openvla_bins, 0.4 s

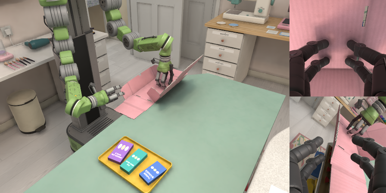R -142 -18 1201, 68 -27 68, 60 -34 -73, 50, tips 18 -33 147, 18 33 147, -18 33 146, -18 -33 146. L 116 -75 1338, 3 83 56, 61 -46 65, 30, tips 19 23 146, 18 -23 146, -18 -23 146, -18 22 146. Base. Camera 1517, -3 -82 -57

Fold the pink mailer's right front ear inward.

151 120 142 129 127 129 100 128 128 128 128 128 128 128 128 128 128 128 128 128 130 129 128 128 128 60 128 128 128 128 128 129 128 128 128 128 128 128 128 128 128
